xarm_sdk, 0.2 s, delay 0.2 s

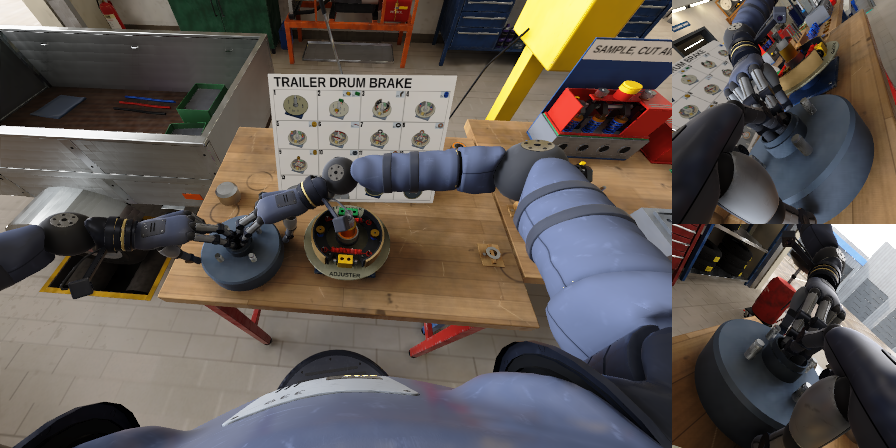R 426 112 913, -7 43 -90, -14 89 44, 81, tips 15 -1 124, 23 95 126, 6 94 126, -10 40 66, -21 39 60. L 408 226 914, 7 -43 -90, -15 89 -44, 81, tips 15 1 125, 24 -95 126, 7 -94 126, -10 -40 66, -22 -40 59. Base. Head -7 56. Camera 121 -8 1399, 55 -7 -83, -13 -99 0
right.set_servo_cartesian([425.8, 112.1, 913.5, 154.1, -0.3, -170.8])
right.set_gripper_position(713)
right.move_thumb(14.8, -1.0, 124.3)
right.move_index(23.4, 94.7, 125.7)
right.move_middle(6.4, 94.4, 125.7)
right.move_ring(-10.2, 40.4, 66.0)
right.move_little(-21.2, 38.7, 59.8)
left.set_servo_cartesian([408.1, 226.4, 914.1, -154.1, 0.0, -170.5])
left.set_gripper_position(719)
left.move_thumb(14.6, 1.5, 124.6)
left.move_index(23.6, -95.1, 125.6)
left.move_middle(6.7, -94.4, 125.6)
left.move_ring(-10.0, -40.2, 66.0)
left.move_little(-21.7, -39.5, 59.5)
base.move(0.0, 0.0, 0.0)
head.move(-7.2, 56.1)

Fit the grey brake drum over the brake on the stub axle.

right.set_servo_cartesian([425.6, 111.8, 913.7, 154.2, -0.2, -170.8])
right.set_gripper_position(640)
right.move_thumb(14.8, 4.0, 124.3)
right.move_index(23.9, 93.1, 125.6)
right.move_middle(6.4, 88.4, 125.2)
right.move_ring(-10.3, 40.5, 66.0)
right.move_little(-20.9, 38.7, 59.8)
left.set_servo_cartesian([408.0, 226.3, 914.5, -154.1, 0.0, -170.5])
left.set_gripper_position(638)
left.move_thumb(14.8, -3.6, 124.6)
left.move_index(24.0, -93.1, 125.5)
left.move_middle(6.7, -91.4, 124.7)
left.move_ring(-10.0, -40.2, 65.8)
left.move_little(-21.7, -39.6, 59.2)
base.move(-0.1, 0.0, 0.0)
head.move(-7.1, 56.1)
